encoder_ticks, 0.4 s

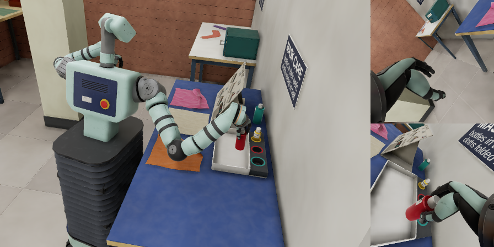R joints -30 39 98 102 125 -122 13, 86 -671 180, 14 -6 -99, 93 -33 15, 34, tips 13 13 105, 18 61 105, 4 59 105. L joints 56 60 -25 135 91 -125 107, 481 201 169, 10 0 -99, -99 0 -10, 50, tips 12 -8 105, 18 -71 106, 3 -71 106. Torso joints 182. Base. Camera -1049 -776 911, 80 27 -53, 35 -93 7
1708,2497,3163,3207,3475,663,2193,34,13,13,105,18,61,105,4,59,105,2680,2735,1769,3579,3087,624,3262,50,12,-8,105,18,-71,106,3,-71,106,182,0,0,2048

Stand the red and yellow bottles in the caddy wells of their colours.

1708,2497,3165,3206,3477,662,2192,19,14,34,100,17,48,103,4,53,103,2681,2736,1767,3581,3088,622,3265,51,12,-8,105,17,-71,106,3,-71,106,182,12,-4,2116
